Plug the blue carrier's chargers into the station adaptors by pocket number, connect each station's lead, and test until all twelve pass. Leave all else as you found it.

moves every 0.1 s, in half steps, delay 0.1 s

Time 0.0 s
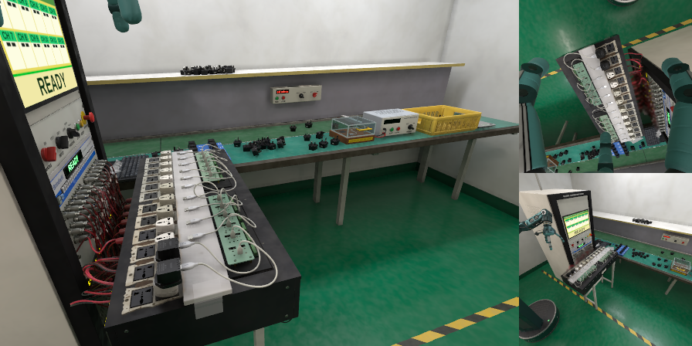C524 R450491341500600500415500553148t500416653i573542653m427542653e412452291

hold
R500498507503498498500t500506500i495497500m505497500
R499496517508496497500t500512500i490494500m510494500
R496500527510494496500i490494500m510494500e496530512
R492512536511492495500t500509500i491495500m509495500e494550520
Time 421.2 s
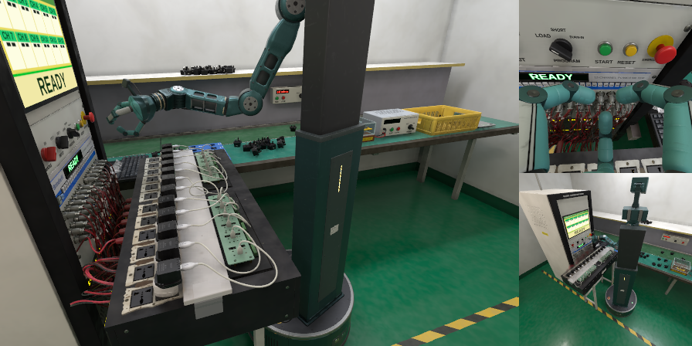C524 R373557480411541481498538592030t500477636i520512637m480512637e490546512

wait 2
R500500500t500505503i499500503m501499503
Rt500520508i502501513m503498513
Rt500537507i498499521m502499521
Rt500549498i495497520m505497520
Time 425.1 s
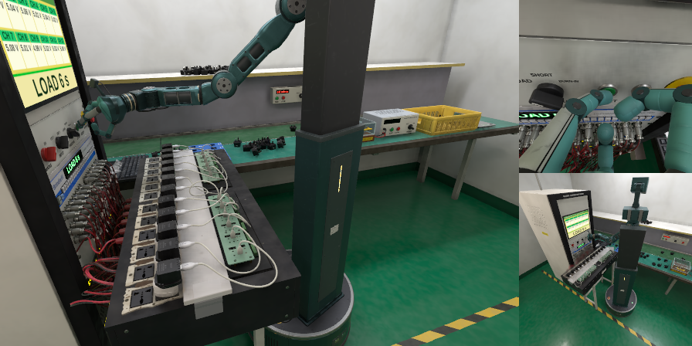C524 R352555474411541480497539592010t500501652i517510613m483510613e469531509

R550500508501498494500
R569500508501498490500t500502499
R585500507502500485500t500504498
R594502506502500480500
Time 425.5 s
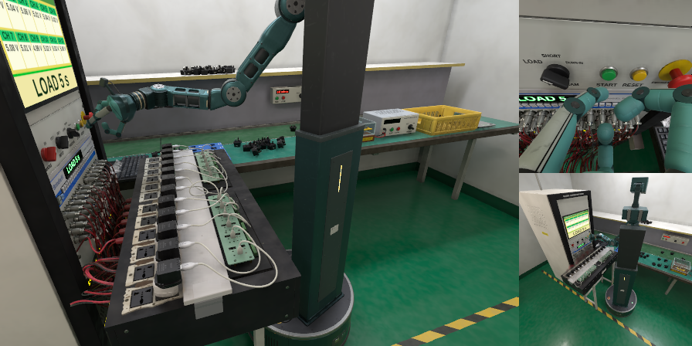C524 R364556476413546480499538593012t500497655i517510613m483510613e481541510

R596502505500498478500
R595502504502498477500t500501499
R592502503503500479500
R588504503503500482500
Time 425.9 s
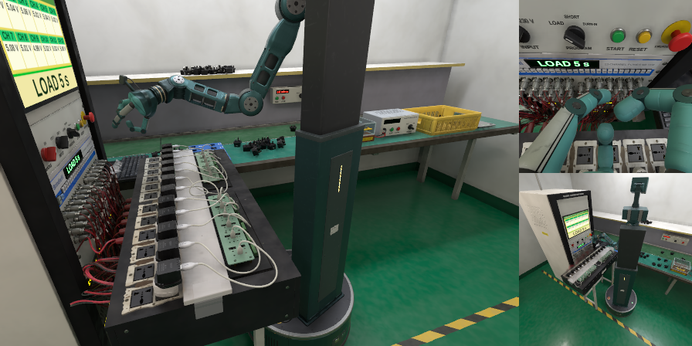C524 R384556477422559480504536593010t500500653i517510613m483510613e494548511

R570504503502498485500
R549502502501498487500
R524500501
hold
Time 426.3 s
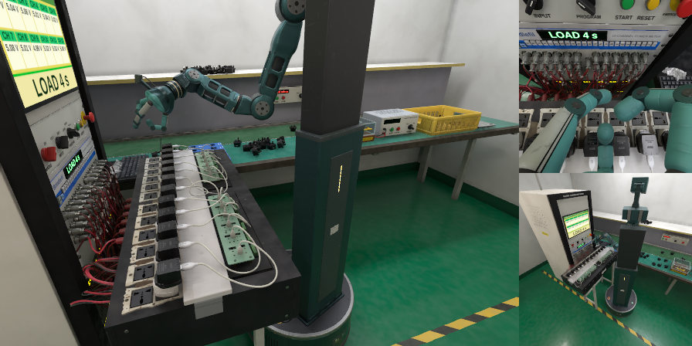C524 R398557477428566480507535594010t500500652i517510613m483510613e501551512

hold
R500500500
hold
Rt500493503i501501507m498501506
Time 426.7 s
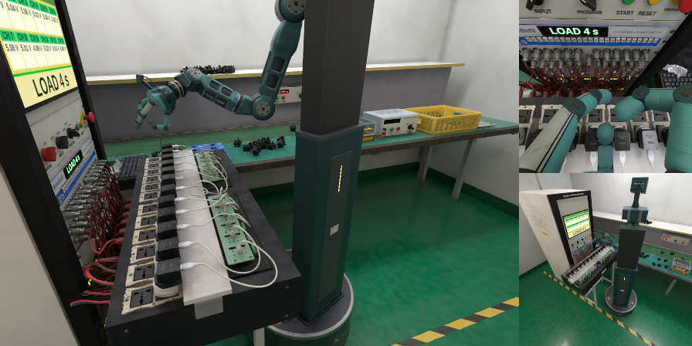C524 R398557477428567480507535594010t500500652i517510613m483510613e501551512

Rt500469508i511507526m488507525
Rt500444507i534520539m465520539
Rt500428498i550529532m450529532
Ri545526515m455526516
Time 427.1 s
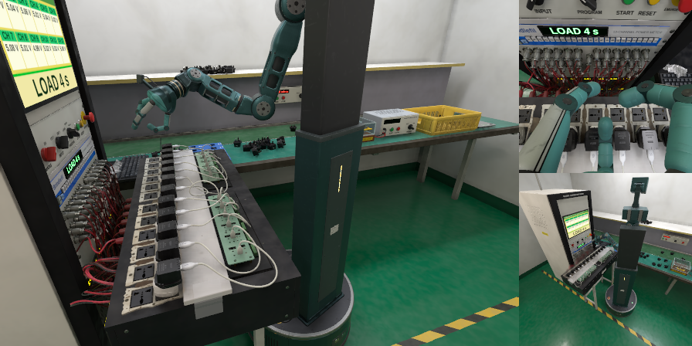C524 R398557477428567480507535594065t500461661i536521646m464521645e501551512

Rt500467492
hold
hold
hold
